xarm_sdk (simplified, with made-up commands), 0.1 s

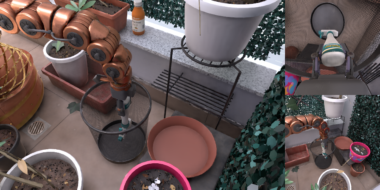R 683 -366 254, 3 3 -100, 53 85 4, 50. Camera 651 -895 919, 12 65 -75, 98 -20 -1
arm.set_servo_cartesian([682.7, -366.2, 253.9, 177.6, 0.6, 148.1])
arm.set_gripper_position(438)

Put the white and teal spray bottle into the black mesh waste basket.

arm.set_servo_cartesian([682.4, -365.4, 204.7, 177.6, 0.5, 148.1])
arm.set_gripper_position(361)
